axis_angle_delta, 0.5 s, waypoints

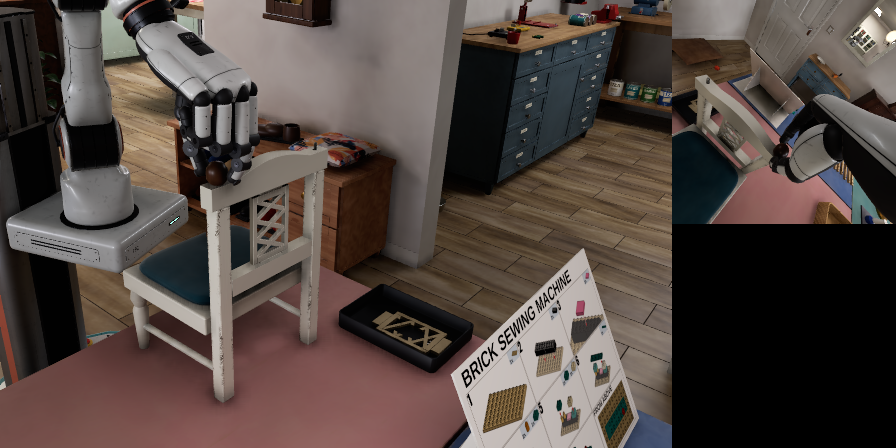R 562 -367 1144, 0 -1 -100, 99 -11 0, 17, tips 23 40 177, 21 93 179, 9 64 104, -14 58 94, -30 57 83. Base. Camera 955 -1099 1460, -26 86 -44, 95 31 5

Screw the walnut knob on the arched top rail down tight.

position: 0.0 0.0 0.0; gripper: 0.2; thumb: -2.2 1.1 -0.1; index: 2.0 -1.0 -0.1; middle: 0.0 0.0 0.0; ring: 0.0 0.0 0.1; little: 0.1 0.0 -0.1
base: 0.0 0.0 0.0
